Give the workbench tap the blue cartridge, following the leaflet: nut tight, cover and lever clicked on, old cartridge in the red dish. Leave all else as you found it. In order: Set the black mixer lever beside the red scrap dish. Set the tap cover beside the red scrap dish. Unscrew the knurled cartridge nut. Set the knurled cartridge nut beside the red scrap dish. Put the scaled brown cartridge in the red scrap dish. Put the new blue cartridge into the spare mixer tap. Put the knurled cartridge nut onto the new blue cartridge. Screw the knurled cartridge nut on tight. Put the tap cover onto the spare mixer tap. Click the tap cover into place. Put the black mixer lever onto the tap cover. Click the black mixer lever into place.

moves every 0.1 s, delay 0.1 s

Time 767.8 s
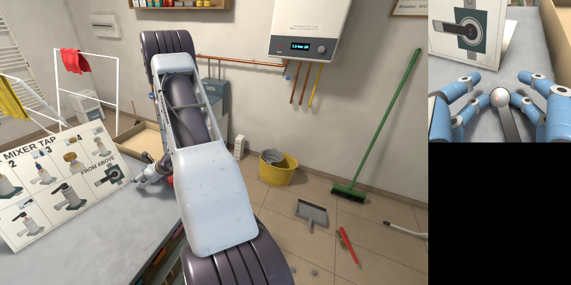C535 R416651403427563527535500594053t519465647i518535647m482521645r482480645e471521362

hold
hold
hold
R500490500
R502479501
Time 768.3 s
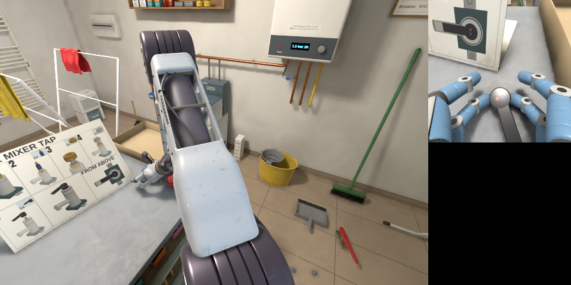C535 R416651403427563527535500594053t519465647i518535647m482521645r482480645e472520361

R510467507500502500500
R519459515500504500500
R527456520500506499500
R531458523500507499500
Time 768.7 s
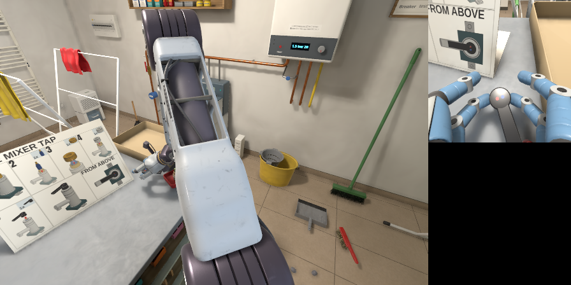C535 R422636407428563530539500592053t519465647i518535647m482521645r482480645e480507354

R533459525499508499500
R535460526499509499500
R536463527500510499500
R539468529500511499500
